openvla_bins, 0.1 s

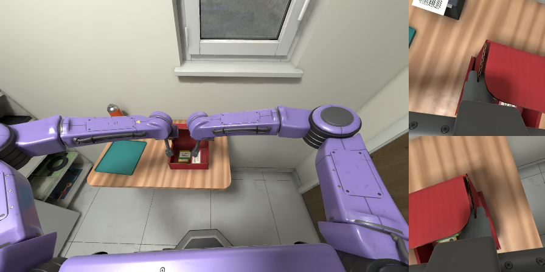R 2 5 657, 8 18 98, 99 12 -10, 2. L -160 3 659, -5 18 98, 99 -8 7, 2. Base. Camera 675, 0 -64 -77

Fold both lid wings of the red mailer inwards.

129 128 128 128 124 123 0 127 128 128 128 132 133 0 128 128 128
